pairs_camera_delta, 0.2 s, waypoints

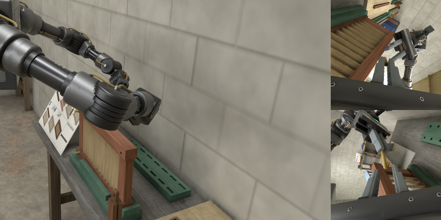R -178 0 1301, -53 -2 85, 53 77 35, 28. L -190 -28 1377, 13 56 -82, 39 -79 -47, 8. Base. Camera 790, 10 -93 -35

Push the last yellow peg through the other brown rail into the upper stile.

R: position x=-2 y=+0 z=+3 rotation rx=+0.0 ry=+0.1 rz=+0.0 | L: position x=+0 y=+0 z=+0 grip=-8
